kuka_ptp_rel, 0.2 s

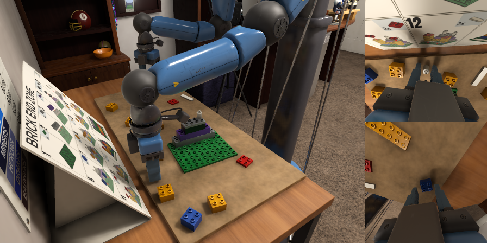R joints 14 0 104 0 -104 -50, 423 -299 60, 0 0 -100, 59 -81 0, 43. L joints -3 37 45 0 -82 -12, 634 190 30, 0 0 -100, -26 -97 0, 28. Torso joints 740. Base. Camera 776 605 446, -41 -74 -54, -86 51 -4

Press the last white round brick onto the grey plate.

L: PTP_REL {A1 0.00, A2 -0.26, A3 0.57, A4 0.00, A5 -0.30, A6 0.00}
L: GRIP(0.0)
